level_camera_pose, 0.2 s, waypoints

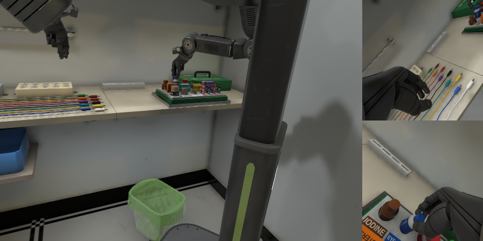R -12 206 1179, -5 100 -1, -43 -1 90, 11, tips 13 25 104, 20 48 106, 5 49 105, -9 35 47, -18 35 43. L -384 94 796, 0 100 0, 22 0 -98, 9, tips 13 -28 104, 20 -50 105, 5 -50 105, -8 -34 55, -18 -33 50. Base. Camera 1107, 2 35 94, 100 -7 0
R497551545495600499457499590011t500500500i500500500m500500500r500500500l500500500 L404524449500600500522500402009t500500500i500500500m500500500r500500500l500500500 B500500500

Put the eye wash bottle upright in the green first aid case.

R497553545496600500457499590000t502511497i498492497m500496498r501499501 L404524449500600500522500402010m499499500l501500499
